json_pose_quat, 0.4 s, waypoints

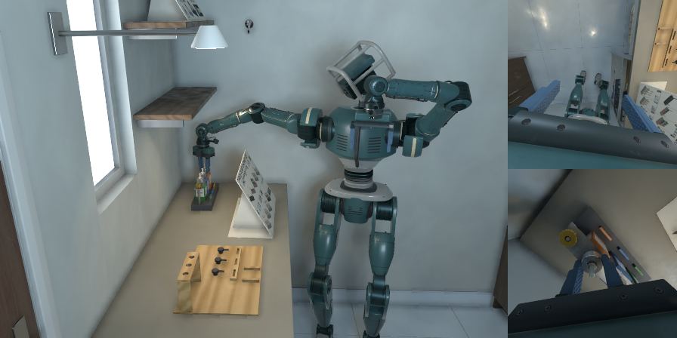R -31 -785 939, 0 0 -100, 24 97 0, 33. L 411 68 1261, 0 0 -100, 0 -100 0, 110. Base. Camera 1857 159 1683, -89 -32 -34, -33 94 -1
{"right": {"position": [-0.031, -0.785, 0.939], "rotation": [0.002, -0.119, -0.993, -0.001], "gripper": 0.033}, "left": {"position": [0.411, 0.068, 1.261], "rotation": [0.000, 1.000, 0.001, 0.001], "gripper": 0.110}, "base": [0.000, 0.000, 0.000]}

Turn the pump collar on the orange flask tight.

{"right": {"position": [-0.032, -0.785, 0.939], "rotation": [0.002, -0.124, -0.992, -0.001], "gripper": 0.045}}
